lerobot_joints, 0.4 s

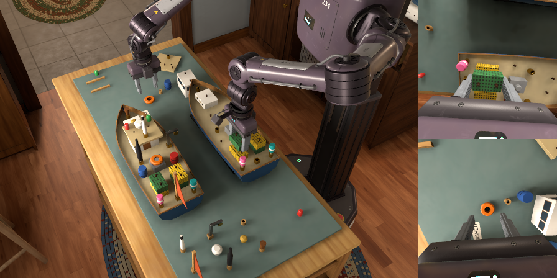R joints 91 21 -125 44 -65 25 22, 637 -279 80, 0 0 -100, -99 -13 0, 54. L joints 108 36 -119 107 -68 8 -12, 456 152 149, 0 0 -100, 14 -99 0, 57. Torso joints 823. Base. Camera 853 929 1135, -24 -62 -75, -93 37 -1
{"right_j1.pos": 91.1, "right_j2.pos": 20.8, "right_j3.pos": -125.0, "right_j4.pos": 44.4, "right_j5.pos": -64.6, "right_j6.pos": 24.6, "right_j7.pos": 21.5, "right_grip.pos": 49, "left_j1.pos": 107.6, "left_j2.pos": 35.6, "left_j3.pos": -118.7, "left_j4.pos": 107.3, "left_j5.pos": -68.2, "left_j6.pos": 8.2, "left_j7.pos": -12.3, "left_grip.pos": 52, "t1.pos": 823.4, "forward.pos": 0.0, "left.pos": 0.0, "turn_left.pos": 0.0}

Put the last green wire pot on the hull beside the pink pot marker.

{"right_j1.pos": 89.9, "right_j2.pos": 20.4, "right_j3.pos": -125.1, "right_j4.pos": 43.3, "right_j5.pos": -63.8, "right_j6.pos": 24.7, "right_j7.pos": 21.4, "right_grip.pos": 49, "left_j1.pos": 106.9, "left_j2.pos": 35.5, "left_j3.pos": -119.1, "left_j4.pos": 107.1, "left_j5.pos": -67.7, "left_j6.pos": 7.6, "left_j7.pos": -12.5, "left_grip.pos": 44, "t1.pos": 823.3, "forward.pos": 0.1, "left.pos": 0.1, "turn_left.pos": 0.0}
